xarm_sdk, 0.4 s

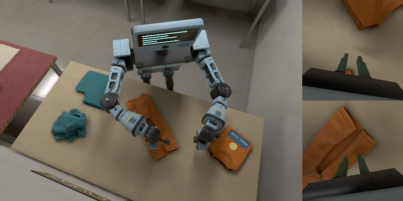R 609 -118 84, 0 5 -100, 98 -21 -1, 29. L 650 149 77, 0 -6 -100, 98 -20 1, 28. Base. Camera 891 -145 1239, -45 3 -89, 13 99 -3
right.set_servo_cartesian([609.2, -117.5, 83.9, -179.2, -3.0, 77.7])
right.set_gripper_position(222)
left.set_servo_cartesian([649.6, 149.1, 77.0, 179.2, 3.2, 78.4])
left.set_gripper_position(215)
base.move(0.0, 0.0, 0.0)

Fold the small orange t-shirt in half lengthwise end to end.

right.set_servo_cartesian([636.6, -116.3, 74.7, -179.2, -5.3, 91.9])
right.set_gripper_position(245)
left.set_servo_cartesian([638.6, 87.7, 70.4, 179.3, 5.4, 92.5])
left.set_gripper_position(245)
base.move(-0.1, 0.1, 0.0)
